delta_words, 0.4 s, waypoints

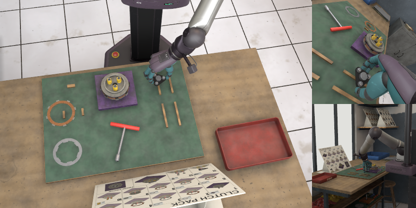R 61 1073 615, 1 100 -2, -98 0 -22, 46, tips 15 15 125, 23 77 126, 6 77 125, -10 43 56, -22 42 51. Base. Camera 1949, 4 90 42, 100 -4 0

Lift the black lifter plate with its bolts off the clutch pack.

R down 29 tipaway 0 close 15t500508499i500495500m500496500r500500500l500500500 B500500500
